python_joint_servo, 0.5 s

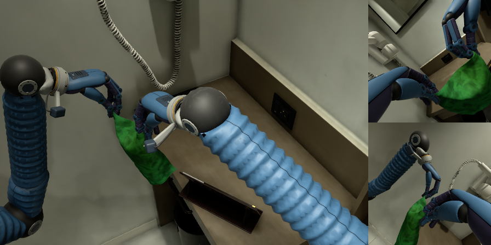R joints 61 57 -40 134 83 -63 22, 531 -134 271, 6 34 -94, 61 73 31, 0, tips 14 35 144, 25 47 143, 6 47 142, -10 42 137. L joints 42 0 -19 130 27 -110 13, 602 -4 251, 19 -23 -96, -81 51 -28, 0, tips 14 -35 144, 24 -48 143, 6 -47 143, -10 -42 138. Torso joints 357. Camera 52 -406 846, 66 25 -71, 31 -95 -5
right.servo_j([1.066, 0.997, -0.702, 2.343, 1.456, -1.099, 0.386])
right.gripper.move(0.000)
right.move_thumb(0.014, 0.035, 0.144)
right.move_index(0.025, 0.047, 0.143)
right.move_middle(0.006, 0.047, 0.142)
right.move_ring(-0.010, 0.042, 0.137)
left.servo_j([0.741, 0.003, -0.326, 2.264, 0.480, -1.928, 0.234])
left.gripper.move(0.000)
left.move_thumb(0.014, -0.035, 0.144)
left.move_index(0.024, -0.048, 0.143)
left.move_middle(0.006, -0.047, 0.143)
left.move_ring(-0.010, -0.042, 0.138)
torso.move(0.357)

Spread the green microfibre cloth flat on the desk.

right.servo_j([1.080, 0.961, -0.752, 2.370, 1.120, -1.186, 0.714])
right.move_thumb(0.016, 0.052, 0.142)
right.move_index(0.021, 0.036, 0.139)
right.move_middle(0.006, 0.042, 0.139)
left.servo_j([0.815, 0.168, -0.459, 2.227, 0.471, -1.743, 0.343])
left.move_thumb(0.016, -0.052, 0.142)
left.move_index(0.021, -0.037, 0.138)
left.move_middle(0.006, -0.041, 0.140)
left.move_ring(-0.010, -0.043, 0.138)
